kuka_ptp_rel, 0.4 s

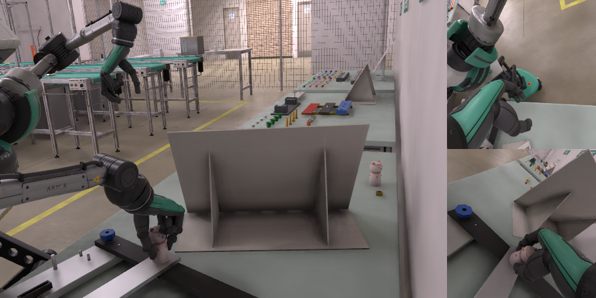R joints 109 73 -108 121 92 -44 -8, 461 -176 65, 0 0 -100, 58 81 0, 24, tips 14 27 124, 24 65 125, 6 67 125, -10 42 56, -22 41 51. L joints 156 62 -117 108 133 -115 -129, 382 281 306, 35 2 -94, 93 5 35, 45, tips 15 -16 124, 24 -77 125, 6 -76 125, -10 -40 66, -21 -40 59. Torso joints 194. Base. Camera 526 -878 463, 10 95 -29, 99 -12 -6

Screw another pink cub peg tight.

R: PTP_REL {A1 -5.35, A2 -2.30, A3 4.38, A4 9.76, A5 -35.23, A6 -15.39, A7 60.15}
R: GRIP(8.6)
R: SET_thumb({thumb_x 1.8, thumb_y 4.8, thumb_z -2.1})
R: SET_index({index_x -0.3, index_y -2.2, index_z -0.4})
R: SET_middle({middle_x 0.1, middle_y -1.6, middle_z -1.2})
L: PTP_REL {A1 -0.22, A2 0.12, A3 -0.19, A4 0.22, A5 -0.20, A6 0.26, A7 -0.06}
SET_torso({t1 2.0})
